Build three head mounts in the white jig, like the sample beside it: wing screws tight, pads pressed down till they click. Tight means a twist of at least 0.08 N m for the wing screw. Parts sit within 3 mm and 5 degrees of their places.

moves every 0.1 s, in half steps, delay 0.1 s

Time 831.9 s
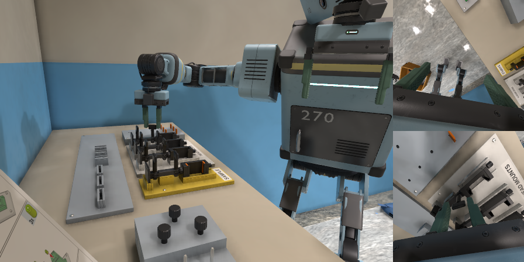C516 R462557464499600500599501485034e498515532 L569516365500600500413500549110e641473343

R500498500500452500500e500492503
R500500500500410500500
R500500500500392500500
R500500500500388500500
R500500500500388500500e499496499
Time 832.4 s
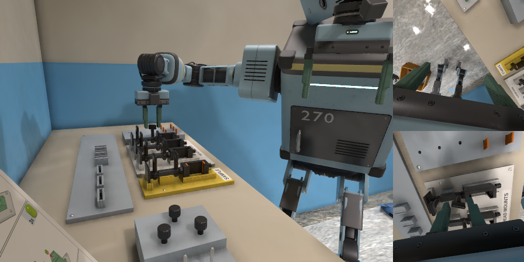C516 R462557464500600499581501559034e498515532 L569516365499600500413500549110e641473343

R500500500501388501500
R500500500501388501500
R500500500501388499500
R500500500501388499500e499496501
R500500500500388500500
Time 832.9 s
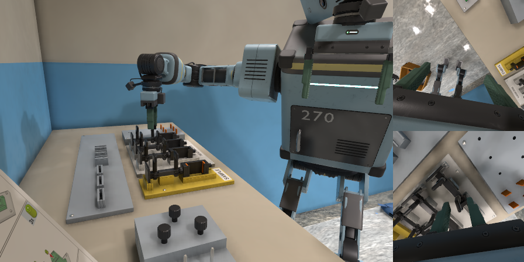C516 R462557464500600500498500600034e498515532 L569516365500600500413500549110e641473343

R500500500500388500500
R500500500500388500500
R500500500500388500500e501496504
R500500500500386500500
R500500500501386501500
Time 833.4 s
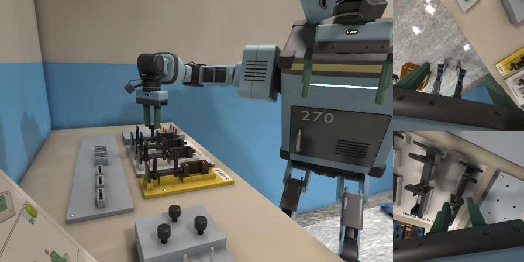C516 R462557464500600500411500546034e498514532 L569516365499600500413500549110e641473343

R500500500501388501500
R500500500500388500500e501496504
R500500500500388500500
R500500500500388500500
R500500500500388500489
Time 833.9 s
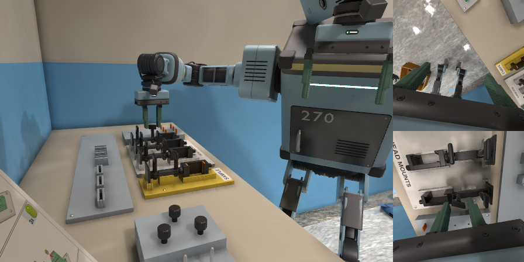C516 R462557464500600500417500444034e498514532 L569516365500600500413500549110e641473343

R500500500500388500500e499498499
R500500500500396500470
R500500500500434500500
hold
hold
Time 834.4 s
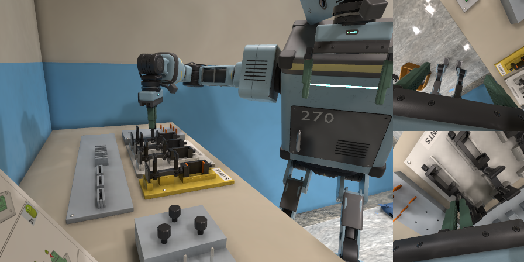C516 R462557464500600500485500401006e498515532 L569516365500600500413500549110e641473343

R500500500500508500500
R500500500500548500500
R500500500500590500500e501496504
R500500500500608500500
R500500500500612500500
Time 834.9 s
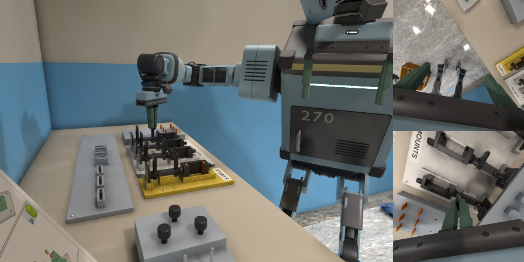C516 R462557464500600500443500418006e498514532 L569516365500600500413500549110e641473343

R500500500500612500500
R500500500500612500500e499498499
R500500500500612500500
R500500500500612500500e499498499
R500500500500614500500
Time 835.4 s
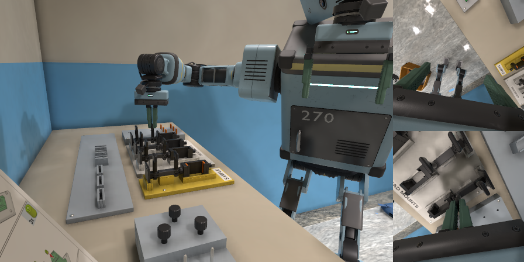C516 R462557464500600500402500521006e498515532 L569516365500600500413500549110e641473343

R500500500500614500500e501496504
R499500501500612500500
R500500500500612500500
R500500500500612500500
R499500501500612500500e501496504
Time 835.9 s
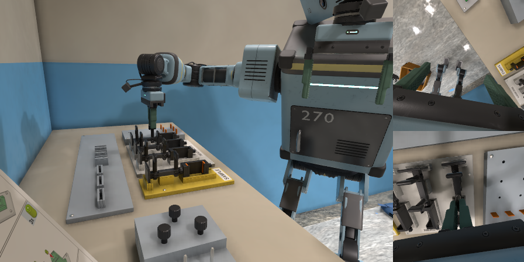C516 R462557463500600500462500592006e498514532 L569516365500600500413500549110e641473343

R499500501500612500500
R499500501500614500500
R499500501500614500500
R499502501501612501500e500494503
R500502503501612501500
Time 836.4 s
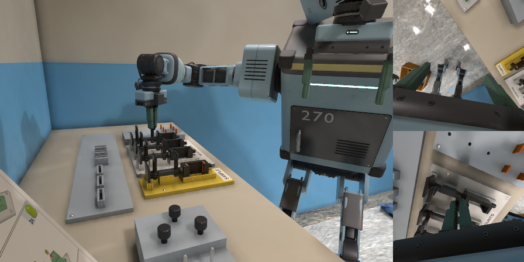C516 R462557463500600499571501571006e498514532 L569516365500600500413500549110e641473343

R500500503500612500500
R500500503501612499500
R500502503501606499500e497496497
R500502503503566500500
hold
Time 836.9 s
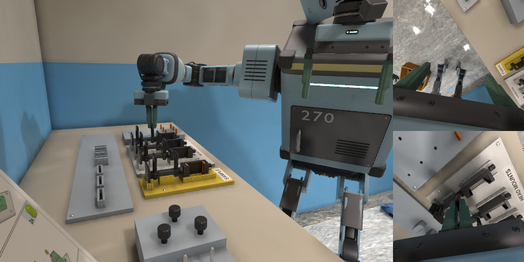C516 R462557463500600499599500489006e498514532 L569516365499600500413500549110e641473343

hold
hold
R500500503501500501512
hold
R500500500
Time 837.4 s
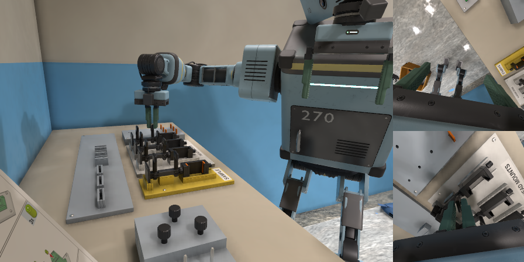C516 R462557464499600499599501485018e498514532 L569516365500600500413500549110e641473343

hold
R500500500501474499516
R500500500501428499500
R500500500500398500500
R500500500500390500500e501498504
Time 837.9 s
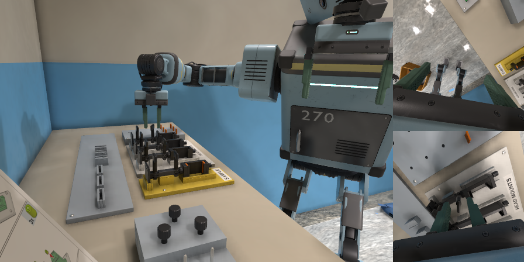C516 R462557464500600500598500520034e498514532 L569516365500600500413500549110e641473343

R500500500500388500500
R500500500500386500500
R500500500500386500500e500500500
R500500500500388500500
R500500500500388500500
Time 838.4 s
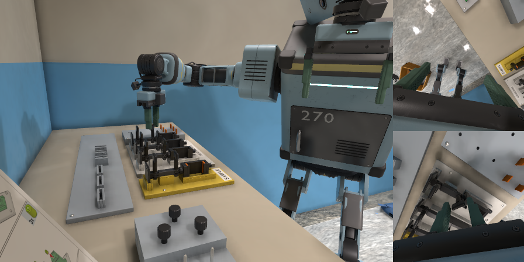C516 R462557464500600500529501596034e498515532 L569516365499600500413500549110e641473343

R500500500501388501500e500496503
R500500500501388501500
R501500499500388500500
R500500500500388500500
R500500500500388500500e499496499
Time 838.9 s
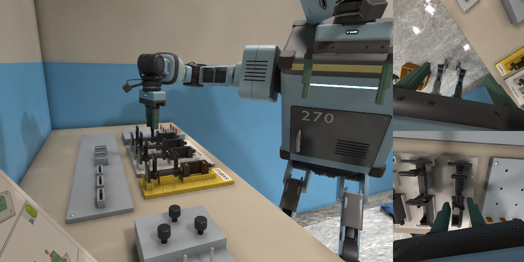C516 R462557464500600499430500571034e498515532 L569516365500600500413500549110e641473343

R500500500500388500500
R500500500501388501500
R500500500501388501500
R500500500500386500500e499498499
R500500500500386500500
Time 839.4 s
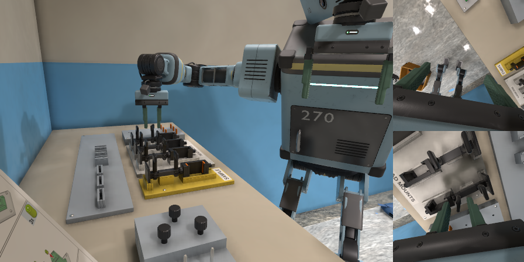C516 R462557464500600500407500463034e498515532 L569516365500600500413500549110e641473343

R500500500500388500500
R500498500501388501500e500496503
R500498500501388501500
R500500500500414500466
R500500500500458500500
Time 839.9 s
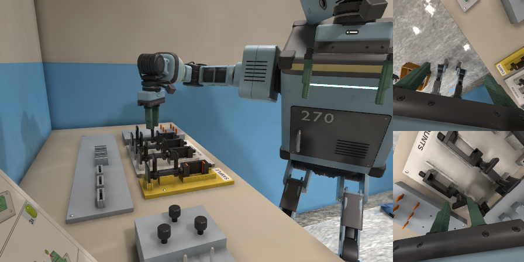C516 R462557464500600500481500402034e498514532 L569516365499600500413500549110e641473343

hold
R500500500
R500500500500526500500
R500500500500572500500
R500500500500602500500e501496504
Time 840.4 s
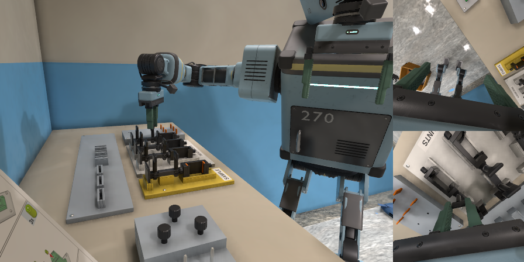C516 R462557464500600500471500404027e498515532 L569516365499600500413500549110e641473343

R500500500500612500500
R500500500500614500500
R499500501500612500500e501498504
R499500501500612500500
R500500500500612500500
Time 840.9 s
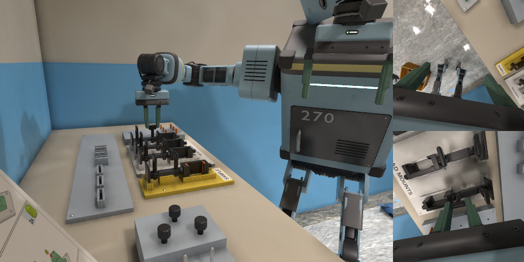C516 R462557464500600500401500489027e498514532 L569516365500600500413500549110e641473343

R500500500500612500500
R499500501500612500500e501496504
R499500501500612500500
R499500501500612500500
R499500501500614500500
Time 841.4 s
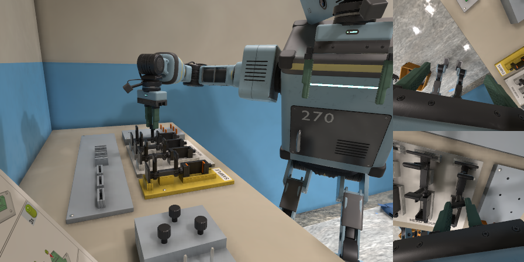C516 R462557463500600499434500575027e498514532 L569516365499600500413500549110e641473343

R499502501500614500500e499496499
R500502500500612500500
R501500501501612501500
R500500503501612499500
R499502501501612499500e499496501
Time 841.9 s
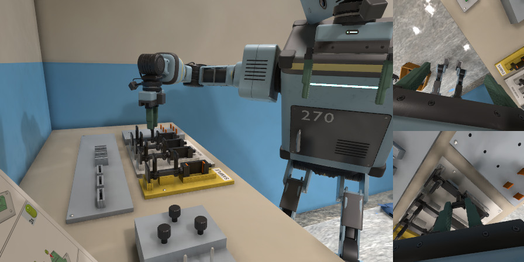C516 R462557463499600499535501594027e498515532 L569516365500600500413500549110e641473343

R499502501500612500500
R500502500500612500500
R500502500500614500500e499498499
R500502500501614499500
R500502500500586500500
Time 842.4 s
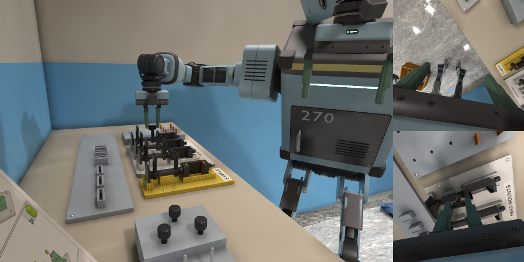C516 R462557463500600499599501514027e498514532 L569516365499600500413500549110e641473343

R500502500500540500500
hold
hold
R500502500500500500510
R500502500500500500507
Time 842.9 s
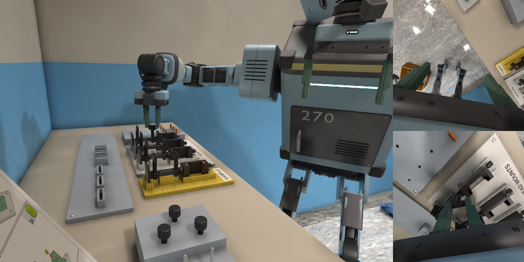C516 R462557463499600499599500485027e498515532 L569516365500600500413500549110e641473343

hold
hold
R500498500500492500500
R500498500500452500500
R500500500500410500500e499496499
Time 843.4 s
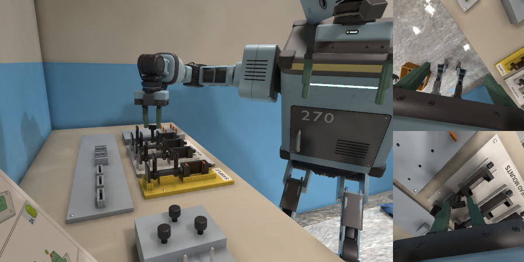C516 R462557464499600499600501492034e498515532 L569516365500600500413500549110e641473343

R500500500500392500500
R500500500501388501500
R500500500501388501500e500496503
R500500500501388499500
R500500500501388499500
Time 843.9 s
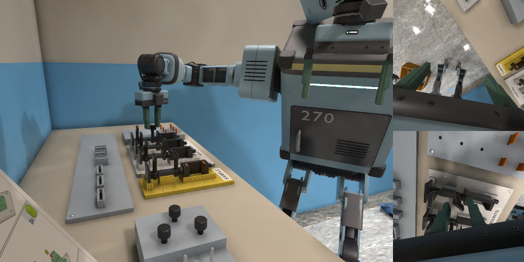C516 R462557464499600500558501581034e498514532 L569516365500600500413500549110e641473343

R500500500500388500500
R500500500500388500500e501496504
R500500500500386500500
R500500500500388500500
R500500500500388500500
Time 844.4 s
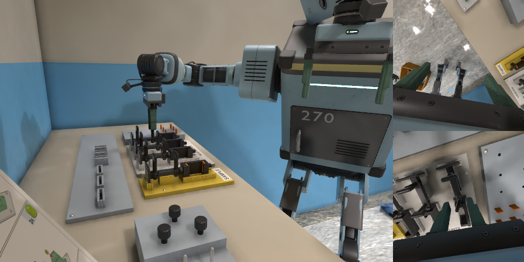C516 R462557464500600500456500590034e498514532 L569516365499600500413500549110e641473343

R500500500501388501500e499498499
R500500500501388501500
R500500500500388500500
R500500500500388500500e500500500
R500500500500388500500
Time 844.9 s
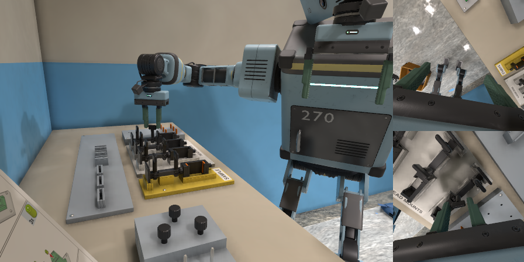C516 R462557464500600500400500494034e498515532 L569516365500600500413500549110e641473343

R500500500500386500500e499498499
R500500500500386500500
R500500500500388500489
R500500500501388501500e501496504
R500500500501396501476
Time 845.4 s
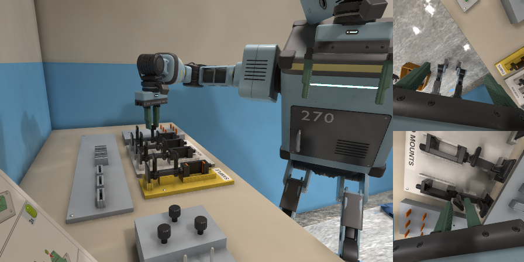C516 R462557464500600500448500414023e498515532 L569516365500600500413500549110e641473343

R500500500500436500500
R500500500500478500500
hold
R500500500500508500500
R500500500499546499500
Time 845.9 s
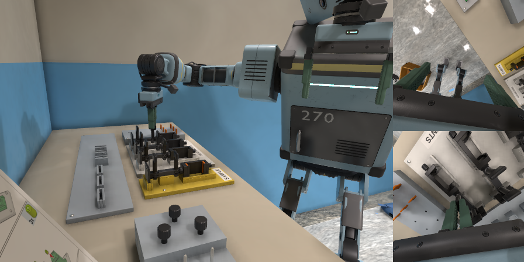C516 R462557464499600500485500401006e498514532 L569516365500600500413500549110e641473343

R500500500499588499500
R500502500500608500500e501496504
R500502500500610500500
R500500500500610500500
R499500501500610500500
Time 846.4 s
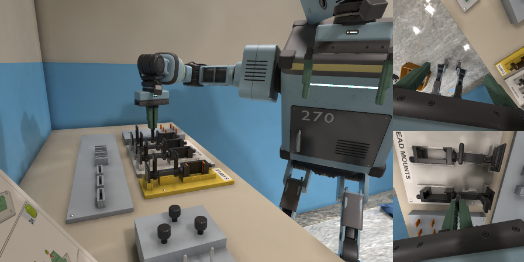C516 R462557464500600499415499448006e498514532 L569516365500600500413500549110e641473343

R499500501500610500500e499498499
R500500500500612500500
R500500500500610500500e499498499
R500500500500610500500
R500500500500610500500e499498499
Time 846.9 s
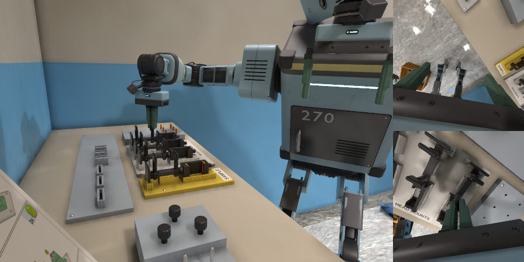C516 R462557464500600500418500557006e498515532 L569516365499600500413500549110e641473343

R500500500500610500500
R499500501500612500500
R499500501500610500500e500494503
R499500501500610500500
R499500501500610500500
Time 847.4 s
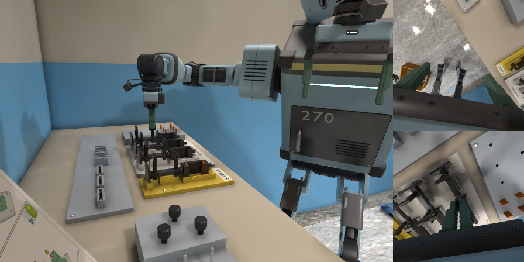C516 R462557463500600500508500600006e498514532 L569516365500600500413500549110e641473343

R499500501500612500500
R500502503501608501500
R500502503501588501500e501494504
R500500503501566501500
R500500503503550500500
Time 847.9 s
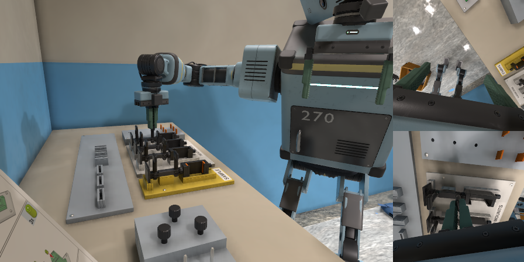C516 R462557463500600499579501561006e498514532 L569516365500600500413500549110e641473343

R500500503501538499500
R500502503501528499500
R500502503501520501500
R500500503501512501500
hold
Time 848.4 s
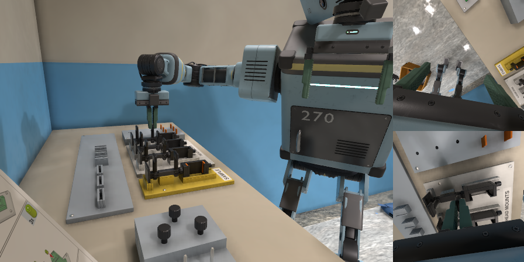C516 R462557463500600499593501536006e498514532 L569516365499600500413500549110e641473343

R499500501503500500500
hold
hold
R500502503501500501528
hold
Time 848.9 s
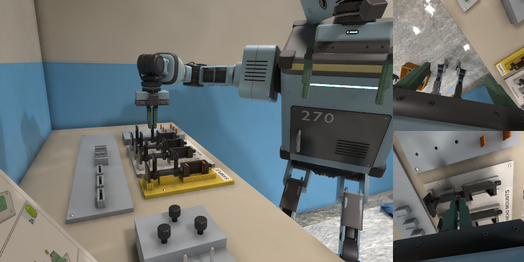C516 R462557463500600499594500535011e498514532 L569516365500600500413500549110e641473343

hold
hold
R501492501500496500492
R503476511500482500500
R506464523500462500500
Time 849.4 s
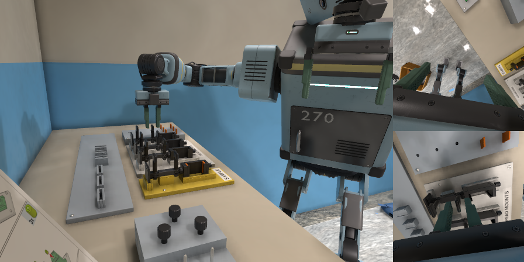C516 R462556464500600500593501538026e498514532 L569516365500600500413500549110e641473343

R511472542500434500500
R517488557500412500500e541504538
R519504561503404500500e548506542
R519514561503404500500e548512537 Le499504499
R516520561501406499500e551518534
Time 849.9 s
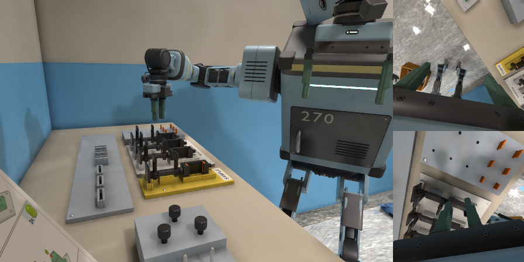C516 R466552477499600500544500590026e506516540 L569516365500600500413500549110e641473343

R516528561500404500500e557514534
R516538555500412500500e555508532
R516544549503424500500
R510534533503448500500
R503518511500478500500
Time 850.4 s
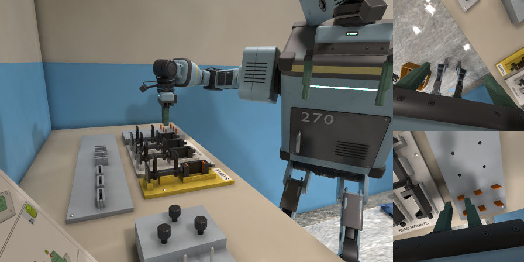C516 R470562492500600500467500595026e521520548 L569516365500600500413500549110e641474342

R500508500
hold
hold
hold
R499508501
R499516501
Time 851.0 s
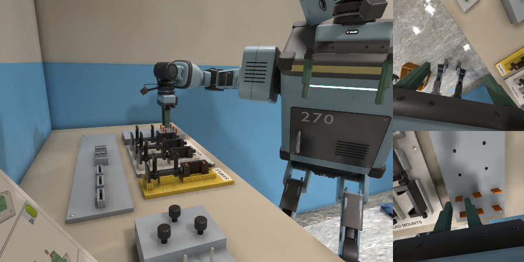C516 R470563493500600500463500593026e523520549 L569516365500600500413500549110e641474342

R500520503
R500518500
R500512500
R500506500
hold
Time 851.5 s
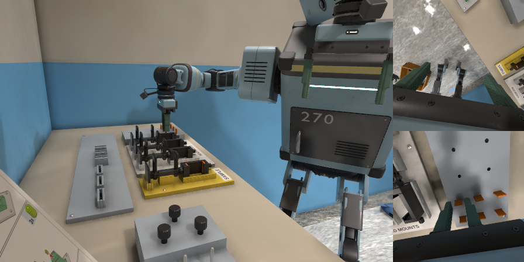C516 R470568493500600500463500593026e523521549 L569516365500600500413500549110e641474342

hold
R500500500500500500474
hold
hold
hold
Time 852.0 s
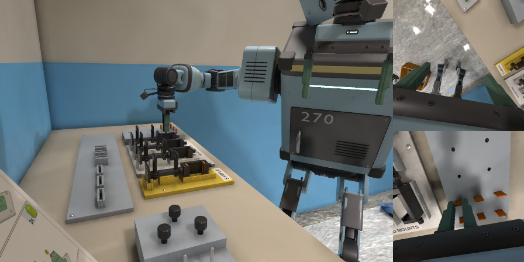C516 R470568493500600500463500593015e523521549 L569516365500600500413500549110e641474342

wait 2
R500482500
R501462496
R507452482
R515452462
R525460435
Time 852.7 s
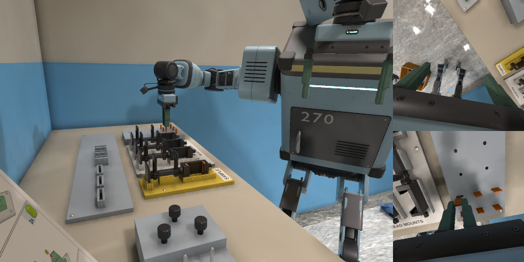C516 R471561491499600500463500593015e522520549 L569516365500600500413500549110e641474342

R534468415
R537476407
R538480405
R538486405
R537490404
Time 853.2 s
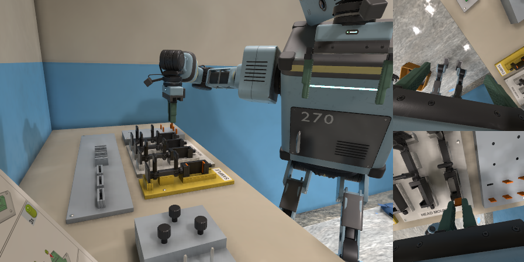C516 R480552469499600501463499593015e506518539 L569516365500600500413500549110e641474342

R538494402
R539496404
R538502405
R538508408
R531516424
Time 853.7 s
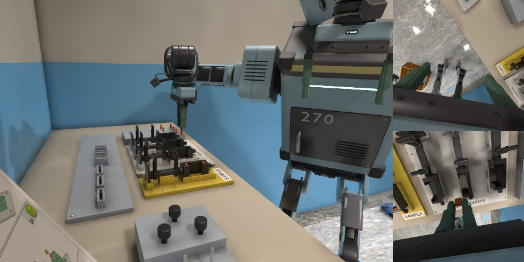C516 R490551443499600501463499593015e487512518 L569516365500600500413500549110e641474342

R521522445
R511520472
R503512492
hold
hold
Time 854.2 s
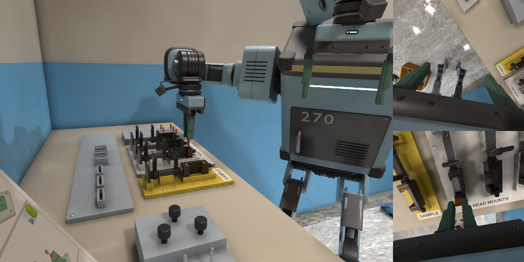C516 R495555430499600501463499593015e480509505 L569516365500600500413500549110e641474342

hold
hold
R500502503
R501506504
R503510503
R500510500
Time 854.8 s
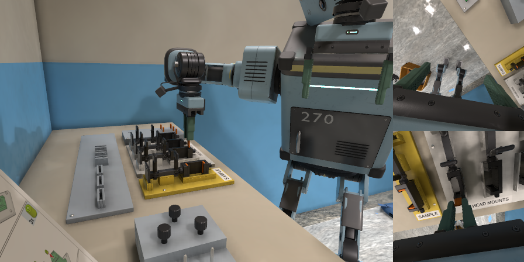C516 R496556430499600500463499593015e481509506 L569516365500600500413500549110e641474342

R500510500
R500512500
R500512500
R500512500
R500512500
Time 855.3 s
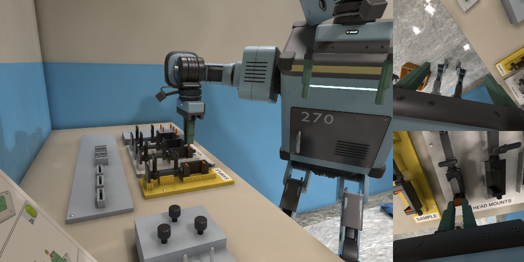C516 R496559430499600501463499593015e481510506 L569516365500600500413500549110e641474342

R500510500
R500510500
R500512500
R500510500
R500506500
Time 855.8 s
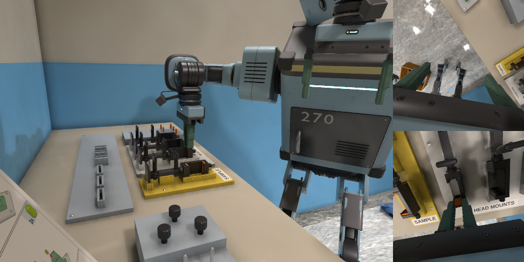C516 R496563430499600501463499593015e481510506 L569516365500600500413500549110e641474342

hold
hold
hold
R500500500500500500510
R500500500500500500507
hold
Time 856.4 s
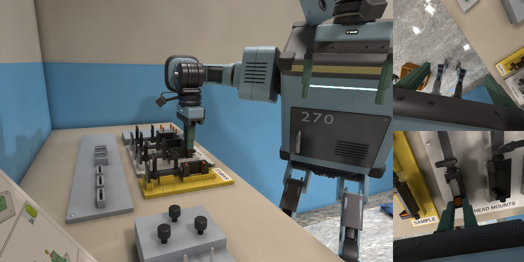C516 R496563430499600500463499593024e481510506 L569516365500600500413500549110e641474342

hold
R500498500
R500496500
R500496500500500500478
hold
R500498500
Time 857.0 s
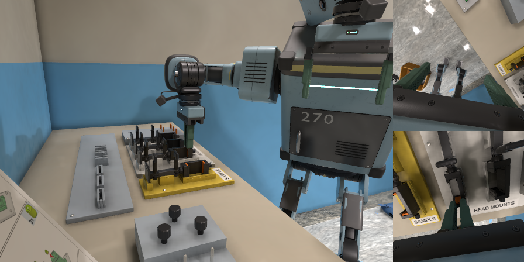C516 R496562430499600501463499593001e481510506 L569516365500600500413500549110e641474342

hold
R500502500
R500506500
R500510500
R500514500
